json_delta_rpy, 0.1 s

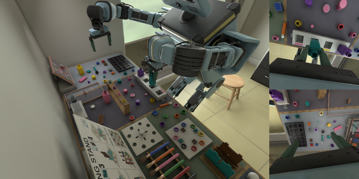R 548 -298 234, 0 0 -100, 97 25 0, 110. L 335 10 116, 0 0 -100, 9 -100 0, 35. Base. Camera 728 602 666, -30 -67 -68, -90 43 -3

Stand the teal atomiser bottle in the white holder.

{"left": {"position": {"x": -0.2, "y": 0.1, "z": -1.0}, "grip": 0.27}}
